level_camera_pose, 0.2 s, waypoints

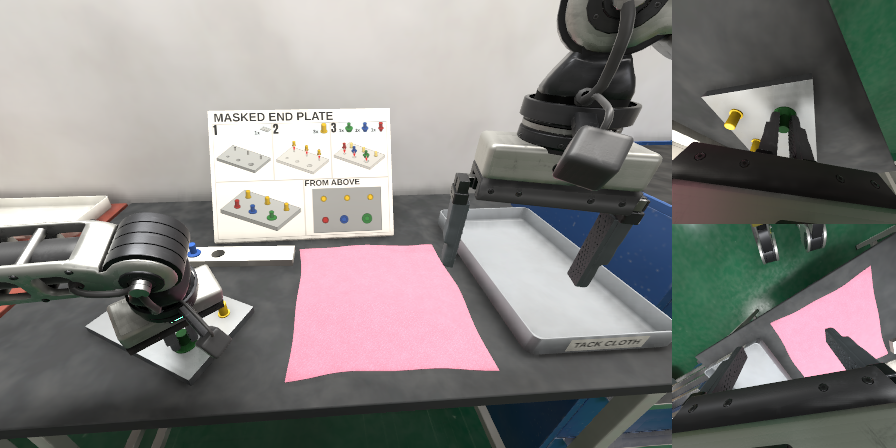R 177 186 229, 0 100 0, -97 0 24, 110. L -224 365 276, -23 94 26, -75 0 -66, 14. Base. Camera 1217, 0 53 85, 100 0 0
R544547307500600500403500524110 L444591319477594526425500434014 B500500500

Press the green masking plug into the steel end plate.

L444591319477594526425500434027
